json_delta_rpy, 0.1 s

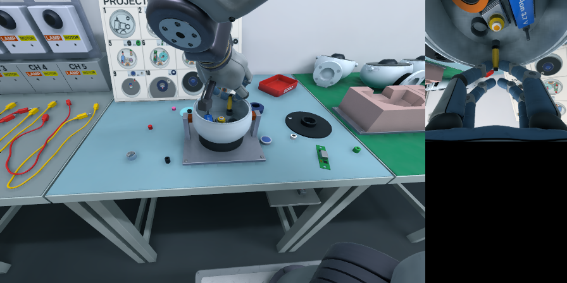R 710 109 876, 61 -34 -72, 49 87 0, 8, tips 19 -12 147, 18 12 147, -18 9 145, -18 -8 146. Base. Head -4 43. Camera 317 184 1071, 73 -5 -68, -7 -100 0

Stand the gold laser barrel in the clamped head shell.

{"arm": {"position": {"x": 0.1, "y": -0.5, "z": -1.0}, "grip": 0.00}}
